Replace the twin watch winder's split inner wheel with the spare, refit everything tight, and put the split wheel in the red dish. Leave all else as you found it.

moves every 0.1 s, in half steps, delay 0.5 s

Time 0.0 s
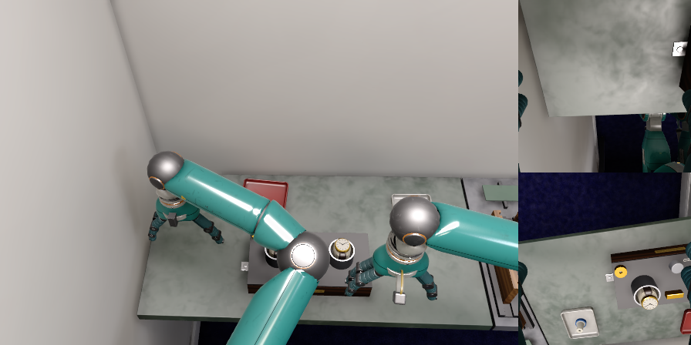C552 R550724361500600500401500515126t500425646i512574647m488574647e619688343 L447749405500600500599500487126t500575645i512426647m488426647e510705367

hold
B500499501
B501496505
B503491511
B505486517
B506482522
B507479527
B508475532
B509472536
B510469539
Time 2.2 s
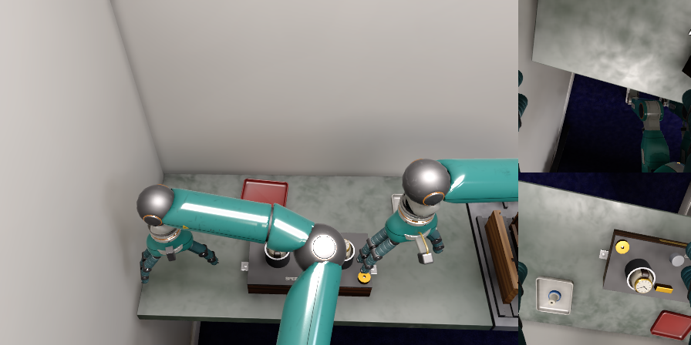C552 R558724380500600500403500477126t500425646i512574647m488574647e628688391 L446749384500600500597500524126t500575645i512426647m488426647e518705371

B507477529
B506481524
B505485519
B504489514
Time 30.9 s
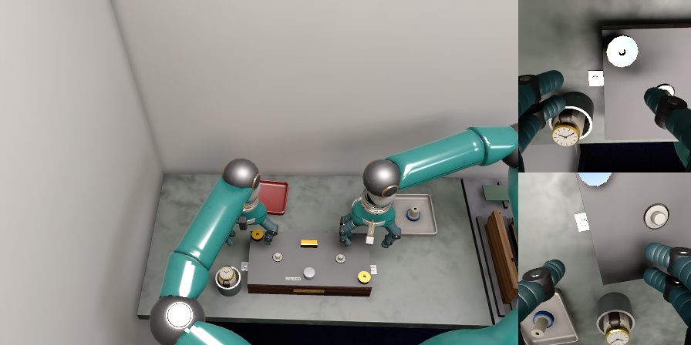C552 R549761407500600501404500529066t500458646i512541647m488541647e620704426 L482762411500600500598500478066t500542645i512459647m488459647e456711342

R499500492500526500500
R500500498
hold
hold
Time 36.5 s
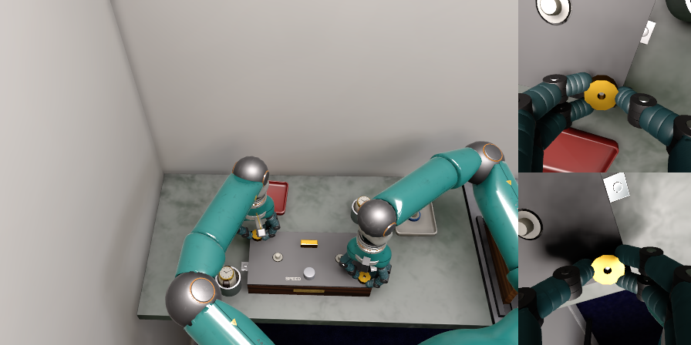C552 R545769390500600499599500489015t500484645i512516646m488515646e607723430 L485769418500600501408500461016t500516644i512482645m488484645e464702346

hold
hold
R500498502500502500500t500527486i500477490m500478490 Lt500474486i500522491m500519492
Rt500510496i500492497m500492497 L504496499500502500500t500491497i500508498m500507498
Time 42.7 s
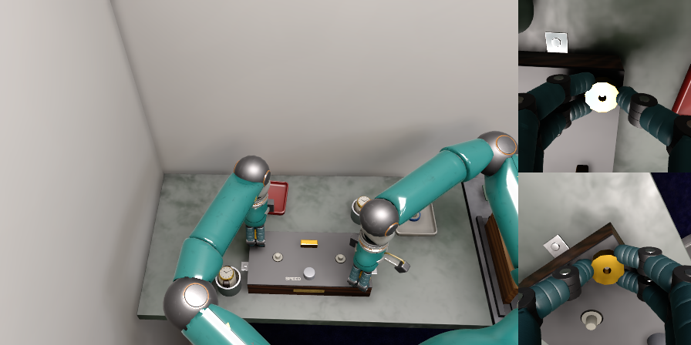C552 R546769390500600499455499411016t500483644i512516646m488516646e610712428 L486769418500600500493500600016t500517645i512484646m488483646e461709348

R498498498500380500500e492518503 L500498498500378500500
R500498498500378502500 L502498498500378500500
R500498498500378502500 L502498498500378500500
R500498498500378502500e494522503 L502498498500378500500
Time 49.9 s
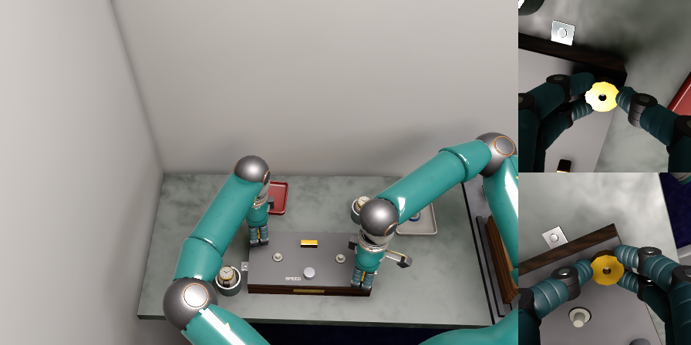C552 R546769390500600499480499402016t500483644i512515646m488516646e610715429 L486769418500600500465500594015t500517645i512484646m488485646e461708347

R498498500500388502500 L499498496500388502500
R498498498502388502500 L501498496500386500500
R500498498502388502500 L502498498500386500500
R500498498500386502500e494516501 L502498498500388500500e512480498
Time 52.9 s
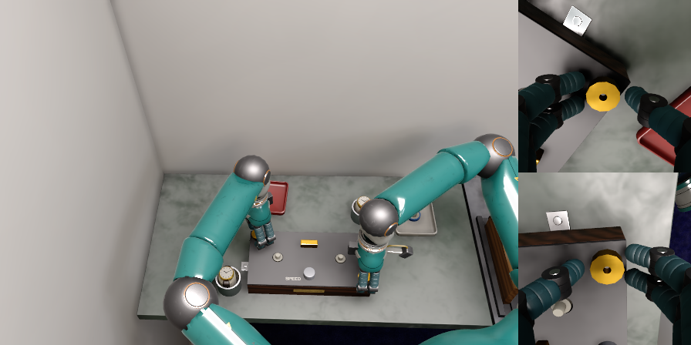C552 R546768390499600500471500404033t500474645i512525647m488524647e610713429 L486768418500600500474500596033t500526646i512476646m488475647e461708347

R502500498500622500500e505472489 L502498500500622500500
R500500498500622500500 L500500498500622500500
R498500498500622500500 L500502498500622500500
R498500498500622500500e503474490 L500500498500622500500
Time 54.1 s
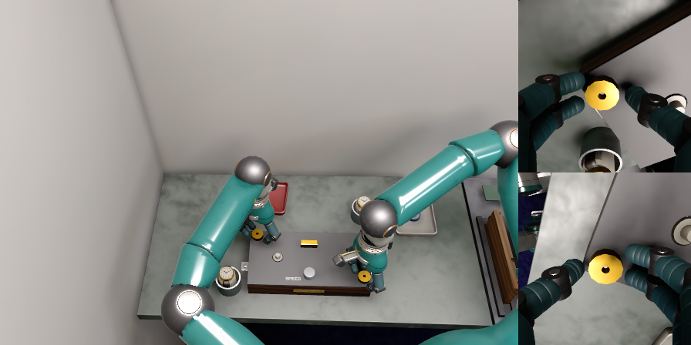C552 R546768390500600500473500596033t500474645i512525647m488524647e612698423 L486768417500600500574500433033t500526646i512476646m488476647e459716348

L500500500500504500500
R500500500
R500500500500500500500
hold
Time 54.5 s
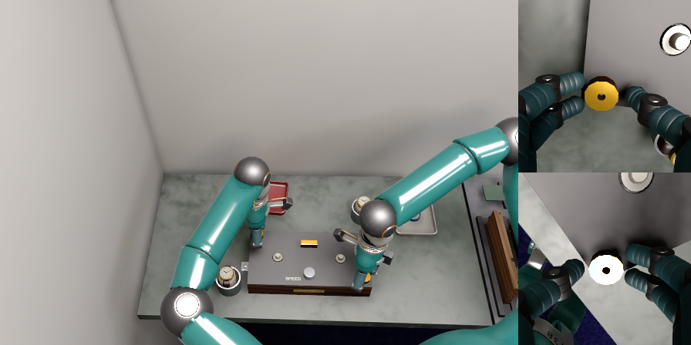C552 R546768390499600500562500578033t500474645i512525647m488524647e612691419 L486768417500600500488500401033t500526646i512476646m488476647e458718348

Rt500504500i500496500m500495500 Lt500495500i500504500m500504500
Rt500505500i500495500 Lt500494500m500505500
Rt500505500i500495500m500495500 Lt500494500i500504500m500505500
R500500500500498500500t500505500i500495500m500495500 L500500500500498500500t500494500i500504500m500505500
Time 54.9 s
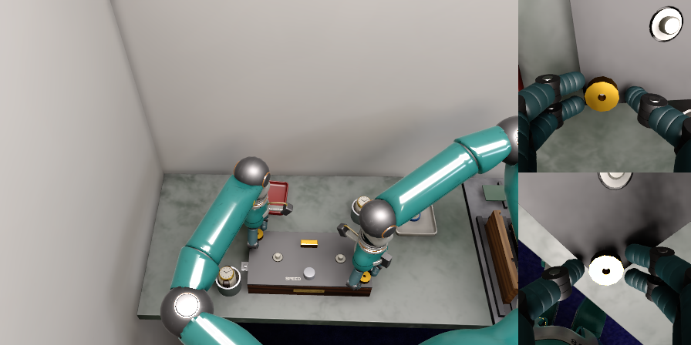C552 R546768390499600500566501575033t500474645i512525647m488524647e612691418 L486768417500600500484500401033t500526646i512476646m488476647e458718348

Rt500505500i500495500m500495500 Lt500494500i500504500m500505500
R500500502500498500500t500499500i500495500m500495500 Lt500500499i500505500m500500499
Rt500506498i500496498m500495498 L500500500500498500500t500492497i500504499m500505498
R500500500500498500500t500518492i500487495m500487495 Lt500480491i500513495m500515494
R500500498500490500500t500529485i500480491m500480490 L500500500500490500500t500470485i500521491m500523491
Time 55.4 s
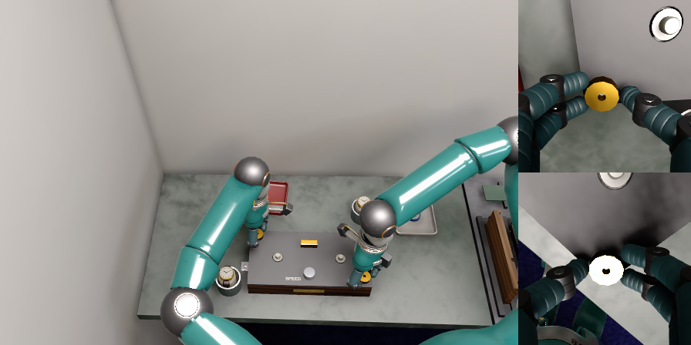C552 R546768390499600500566501575023t500479645i512520647m488519647e612691419 L486768417500600500484500401023t500520646i512480646m488480647e458718348

R500500500500452500500t500531483i500478490m500478489 L502500500500452500500t500469483i500523490m500524490
R502498500500410500500t500530484i500478490m500477489 L502498500500410500500i500523490m500525490e504486501
R502498500500388500500 L502498502500388500500m500525489
R502498500500382502500m500478490e502524514 L500498502500380500500
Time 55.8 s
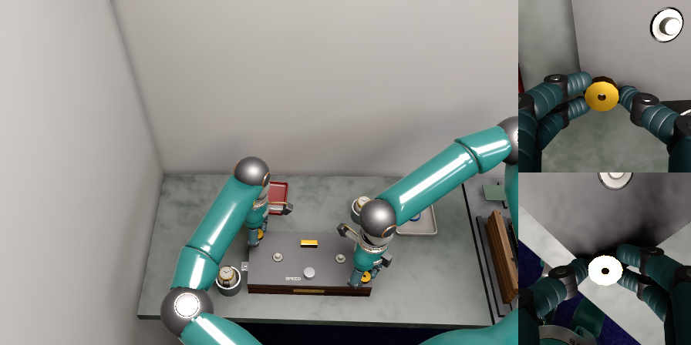C552 R546768390499600500565501576020t500480646i512517647m488517647e612691419 L486768417500600500485500401021t500519646i512482647m488481646e458718348

R502498502500378502500 L500498502500378500500
R502498502500378500500 L500498502500376500500
R502498502500378500500e500526512 L500498502500378500500e504486499
R502498502500378500500 L498498500500378500500
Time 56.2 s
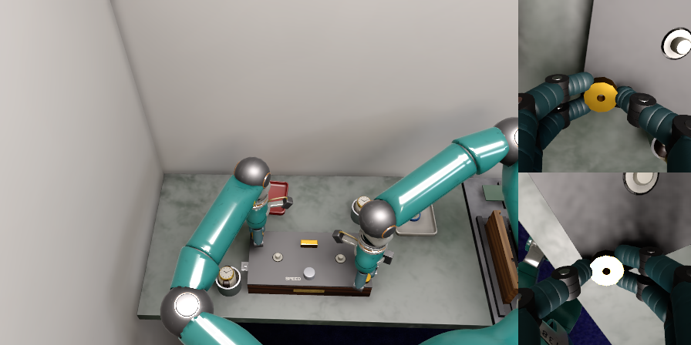C552 R546769390500600500535500594016t500483644i512516646m488515646e612694420 L486769417500600500519500402017t500516645i512483646m488482646e458717348

R500498502500378502500 L498498500500378500500
R500498502500378500500e499522510 L498498500500376500500
R500498502500378500500 L498498500500378500500
R500498502500378500500 L498498498500378500500e506480497
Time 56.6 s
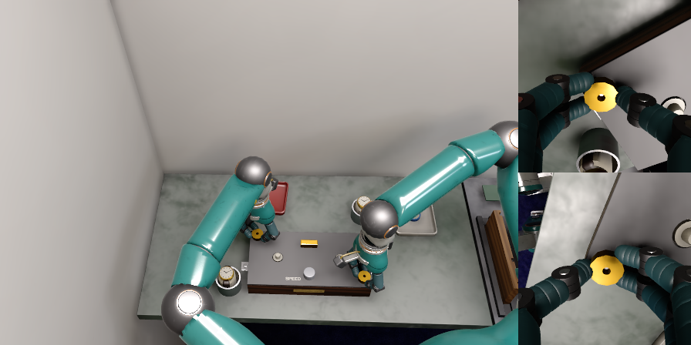C552 R546769390500600500451500587016t500483644i512516646m488515646e612700424 L487768417500600500588500453017t500516645i512483646m488482646e459715348

R498498502500378500500 L498498498500378500500
R498498502500380502500e495524507 L498498498500378500500
R498496502500380502500 L498498498500378500500
R498496502500378500500e495518505 L497498496500378500500
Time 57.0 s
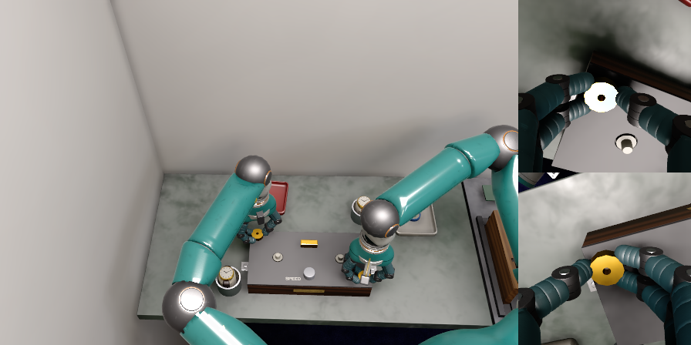C552 R546769390500600500400500505016t500483644i512516646m488515646e611707427 L487768418500600500587500550017t500517645i512483646m488482646e460712348

R498498500500378500500 L499498496500378500500
R498498500500378502500 L499498496500378500500
R498496500500378502500e492520503 L499498496500378500500e506482497
R498496498502378502500 L501498496500378500500
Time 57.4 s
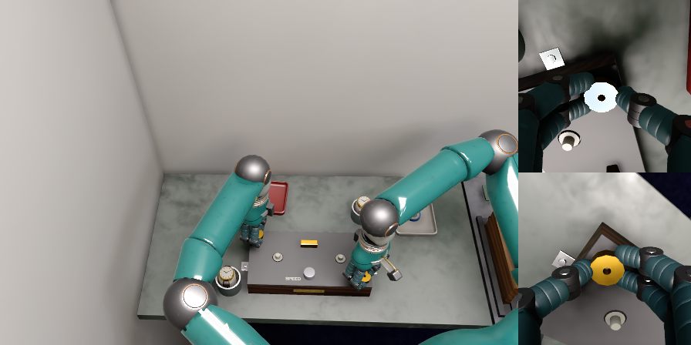C552 R546769390500600500426500433016t500483644i512516646m488516646e611711428 L486768418500600500527500596017t500517645i512484646m488482646e461710348

R498498498502380502500 L502498498500378500500
R498498498500380500500t500528485i500477490m500476489e492520503 L502498498500378500500
R500496498500378500500 L502498498500378500500e510480497
R500496498500378502500 L502498498500378500500
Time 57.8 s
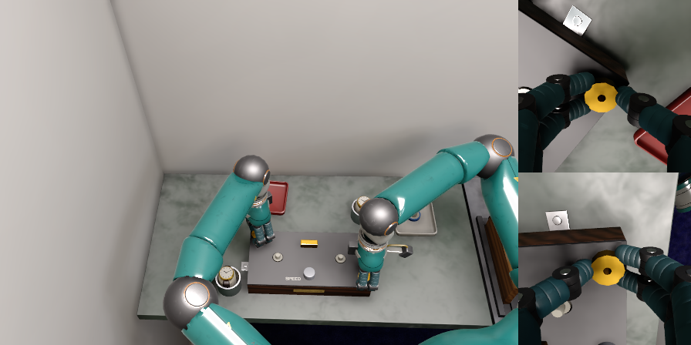C552 R546769391500600499517499401016t500484644i512516646m488516646e609718430 L486768418499600500433499574016t500517645i512484646m488482646e462706347

R500498498500378502500e492520501 L502498498500378500500
R500498498500386502500 L502498500500386500500
R500498500500428502500 L502498500500428500500
R500498500500472500500 L500498500500472500500
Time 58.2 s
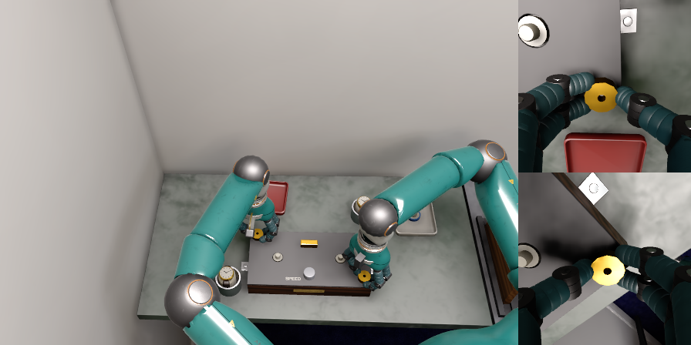C552 R546769390500600500581500441016t500484644i512516646m488516646e608721430 L485768417499600500400499505016t500517645i512484646m488482646e463704347

hold
hold
hold
hold
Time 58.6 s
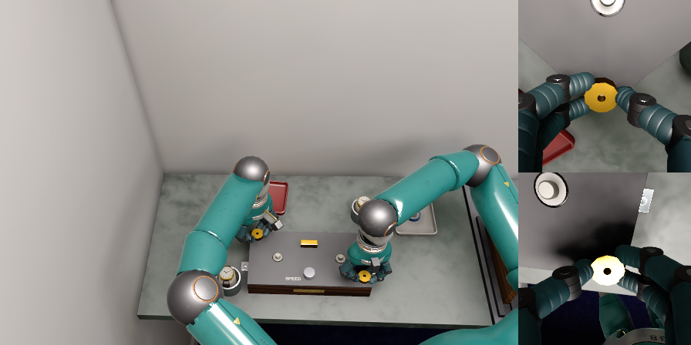C552 R545768390500600500597500524016t500483644i512516646m488516646e606725431 L486768417500600500432500427016t500517645i512484646m488482646e465700346

Rt500515494i500488496m500487495 Lt500484494i500511496m500513496
R500496500500502502500t500499500i500499500m500499500 L500498500500502500500t500499500i500501500m500501500
Rt500499500i500501500m500501500 Lt500501500i500499500m500499500
R500498500500510500500t500498500i500502500m500502500 L500500500500510500500t500502500i500498500m500498500
R500500502500550500500t500498499i500503499m500503499 L500500500500550500500t500503499i500497499m500497499
R500500502500592500500t500495500i500505500m500506500e506478499 L500500502500592500500t500506499i500494499m500494499
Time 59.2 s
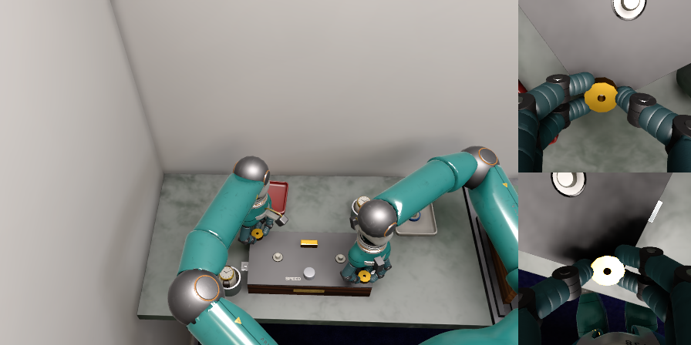C552 R545768390500600500593500536016t500483645i512516646m488516646e606726431 L486768417500600500441500419017t500517645i512484646m488482646e465700346

R500500502500614498500t500494500i500506500m500507500 L498502502500614500500t500506499i500495500m500496500
R502500502500620498500t500496500i500504500m500504500 L498500500500620500500t500504500e494512501
R500500502500622500500t500498501 L498500500500622500500
R502500500500622500500e508478497 L500500502500622500500
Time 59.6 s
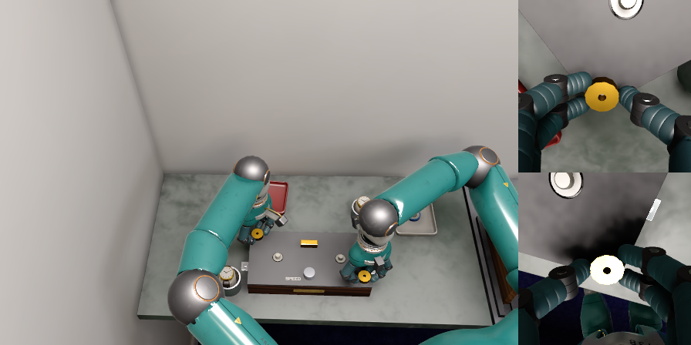C552 R545768390500600500596500528022t500480645i512519647m488519647e606726431 L486768417500600500435500424022t500520646i512481647m488480647e465700346

R502502500498622498500 L502502502500622500500
R502500500498622500500e507476495 L502500502500622500500
R502500502500622500500 L502500500500622500500
R502500500500622498500e507474495 L502500502500622500500
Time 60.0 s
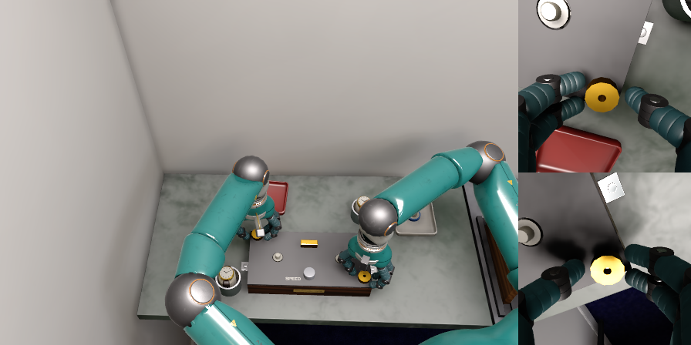C552 R546768390500600500586500448033t500475645i512524646m488525647e607722430 L486768417500600500400500496033t500526645i512476646m488475646e463703346

R502500500500622498500 L502502500500622500500
R500500500500622500500 L502500500500622500500e498508502
R500500500500622500500e507474493 L500500500500622500500
R502500498500622500500 L502498500500622500500
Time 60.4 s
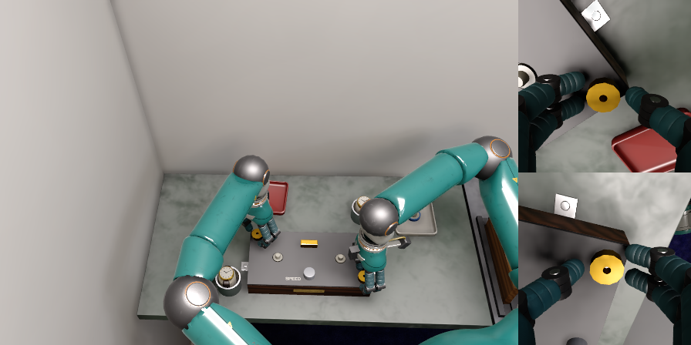C552 R546768390499600500513500401034t500474646i512525646m488525647e609717430 L486768418500600500435500576033t500526645i512476646m488475647e462707347

R502498498500622500500 L502500500500622500500
R502500498500620498500e505472491 L502502498500622500500
R500500500498620500500 L502500498500622500500
R500500500500622500500 L500500498500622500500
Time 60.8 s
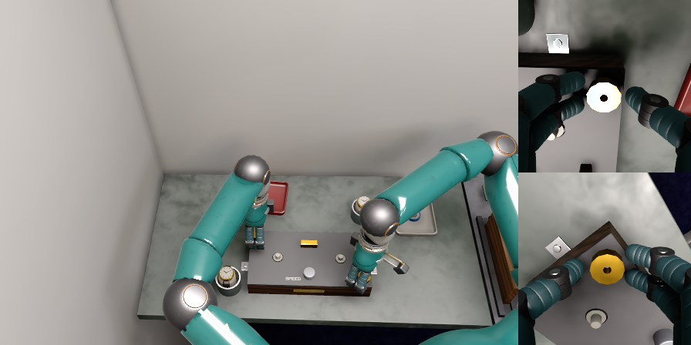C552 R546768390499600500431500428034t500474646i512525646m488525647e610712428 L486768418500600500518500598033t500526645i512476646m488475647e461709348

R500500498500622498500e502472488 L500500500500622500500e496508501
R498500498500622498500 L500500498500622500500
R498500498500622500500 L500500498500622500500
R498500498500622500500e502470486 L498500498500622500500e498508500
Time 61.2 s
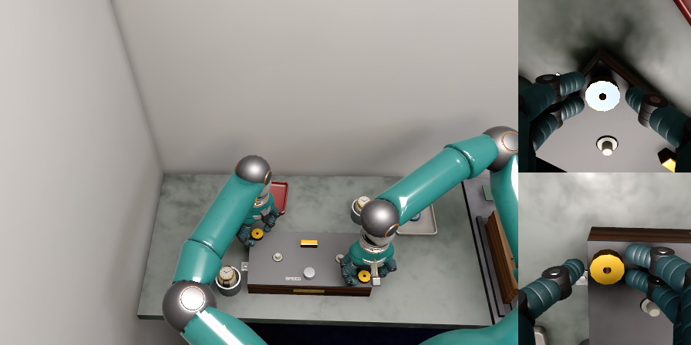C552 R546768390500600500400500508034t500474646i512525646m488525647e611706427 L487768417500600500588501547033t500526645i512476646m488475647e460712348

R498500500500622500500 L498500500500622498500
R498500500500620500500 L498500498500622498500
R498500500500622498500e500470482 L500502498500622500500
R500500500500614498500 L500500500500614502500
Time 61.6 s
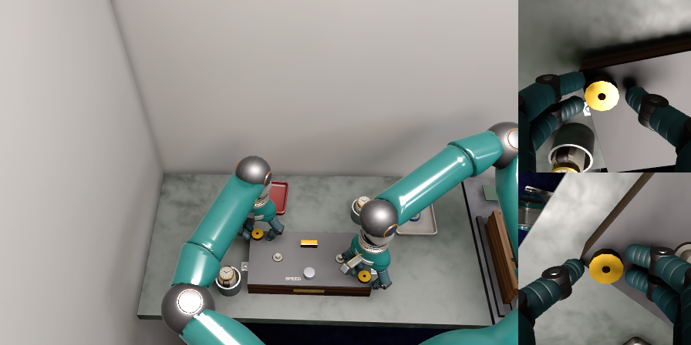C552 R546768390500600500454500589034t500474646i512525646m488525647e612700424 L486768417499600500587501451033t500526645i512476646m488475647e459715348

R500498500500572500500 L500500500500572500500
R500500502500528500500 L500498500500528500500e502494502
R500500502
hold
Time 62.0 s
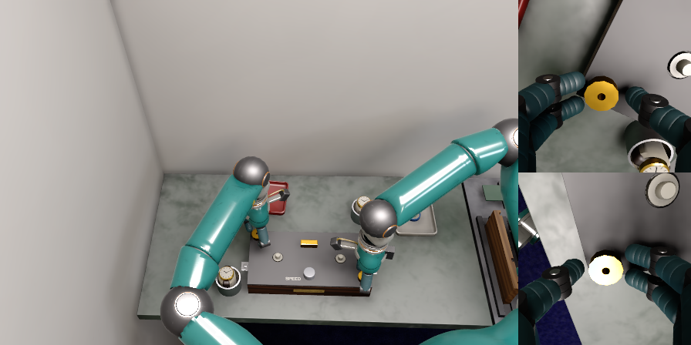C552 R546768390500600500529500596034t500474646i512525646m488525647e612695421 L486768417500600500526500404033t500526645i512476646m488475647e458717348

Rt500505500i500497500m500496500 L500502500t500497500i500504500m500504500
Rt500506500i500496500m500495500 Lt500496500m500505500
R500500500500498500500t500506500i500496500m500495500 L500500500500498500500t500496500i500504500m500505500
Rt500506500i500496500m500495500 L500500500t500496500i500504500m500505500
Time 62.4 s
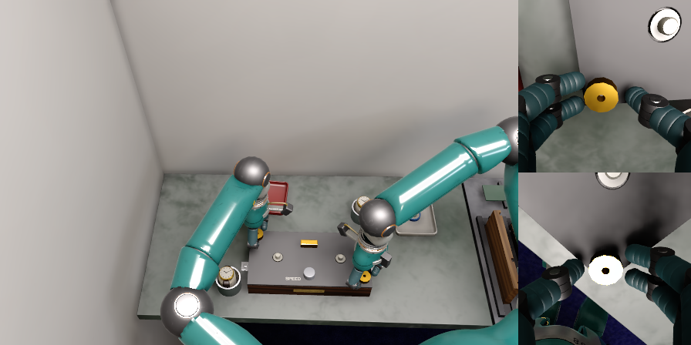C552 R546768390500600500568500574034t500474646i512525646m488525647e612691419 L486768417500600500483500401033t500526645i512476646m488475647e458717348

R500500500500498500500t500500499i500496500m500495500 L500500500500498500500t500496500i500504500m500505500
Rt500500499i500496500m500495500 Lt500496500i500499500m500502500
R500502500500498500500i500496500m500500499 L500500500498498500500t500496500i500499500m500499500
R500500500i500496501m500501500 Lt500495498i500505498m500505498
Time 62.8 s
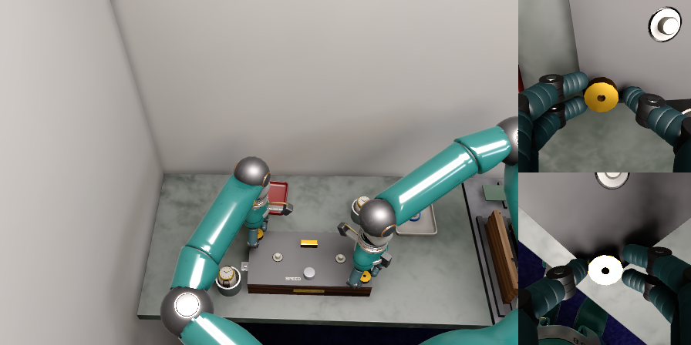C552 R546768390500600500567500574026t500479646i512522646m488521647e612691419 L486768417500600500483500401027t500523645i512479646m488479647e458718348

R500500500500490500500i500501500m500499500 L500500500500490500500t500485493i500515495m500515494
R500500500500452500500t500512496i500492497m500489497 L500500500502452500500t500483492i500516495m500517494
R502500498500410502500t500522491i500484493m500482493e500518512 L500500500500410500500t500482492i500516495m500517494
R502500500500386502500t500522490i500483493m500483493 L502498500500386500500t500480491i500516494m500517493
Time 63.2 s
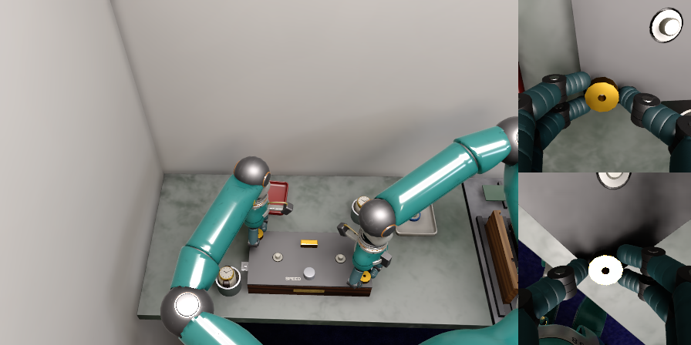C552 R546768390500600500566500575022t500479646i512518646m488517647e612691419 L486768417500600500485500401022t500519645i512480647m488481647e458718348

R502500500500380502500i500482493 L502498500500380500500t500479490i500518493m500518493
R502498500500378500500t500521491m500484494e500528514 L500498500500378500500t500477488i500519492m500520492
R502498500500378500500 L500498500500378500500t500475487i500520491m500521491e504486499
R502498500500378500500t500522490i500481492m500483493 L500498500500376500500t500473485i500522490m500523490
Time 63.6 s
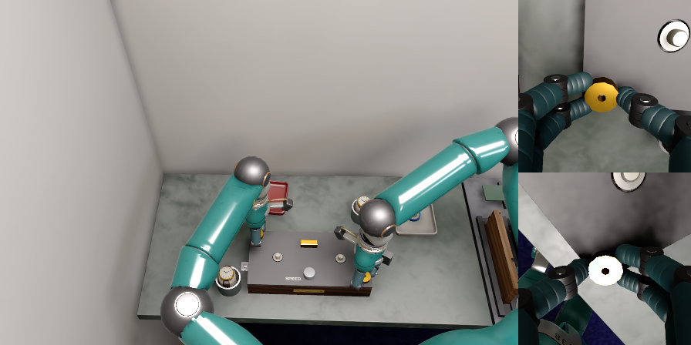C552 R546768390500600500537500593019t500481645i512517646m488516646e612694420 L486768417500600500519500402017t500517644i512482646m488483646e459717348

R502498502500378500500t500524489i500480492m500481493e500524512 L500498500500378500500
R502498502500378502500t500525488i500479491m500480492 L500498500500378500500t500473485
R502498502500378502500t500528486i500476489m500478490 L500498500500376500500
R500498502500378500500t500529485i500475488m500477489e497526510 L498498500498378500500e506484499
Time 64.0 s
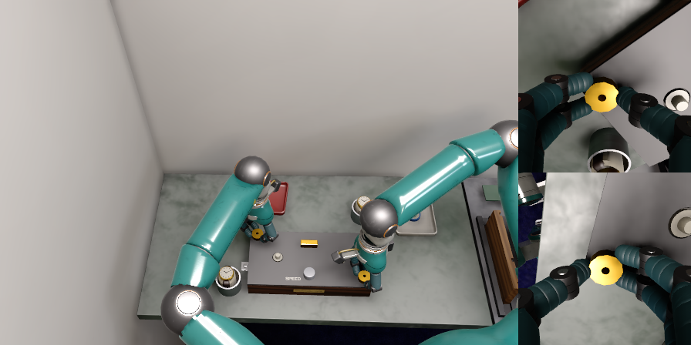C552 R546768390500600500462500592018t500481645i512516646m488515646e612698423 L486768417500600500582500443017t500517644i512483646m488484646e459716348

R500498502500378500500t500528485 L498498500500378500500
R500498502500378500500e495522507 L498498500500378500500
R500498502500378500500 L498498498500378500500
R500498502502380500500 L498498498500378500500
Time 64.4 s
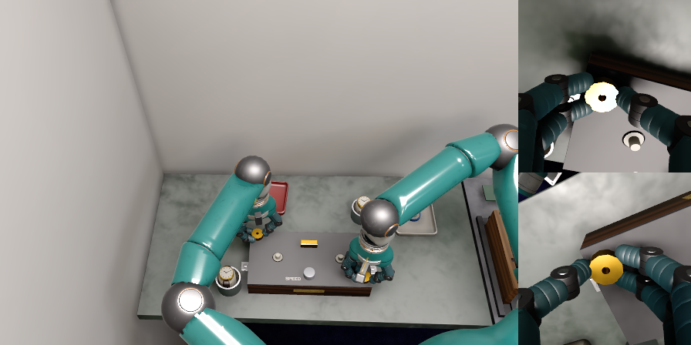C552 R546768390499600500401499517017t500482645i512517646m488515646e612706426 L487768418500600500592500539016t500517644i512483646m488484646e460713348

R498498502500378502500e495520505 L498498498500378500500e506482497
R498498502500378502500 L500498498500378500500
R498498500500378502500 L500498498500378500500
R498496500502378500500e490520503 L500498498500378500500
